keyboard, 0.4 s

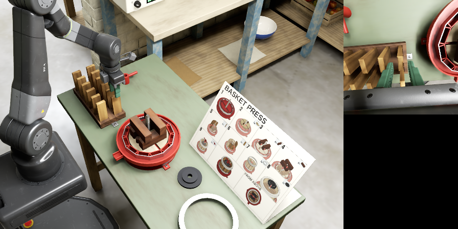R -212 1060 1059, 0 100 0, 58 0 -82, 30. Base. Camera 1210, 1 75 66, 100 -1 0

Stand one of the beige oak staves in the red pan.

> f22
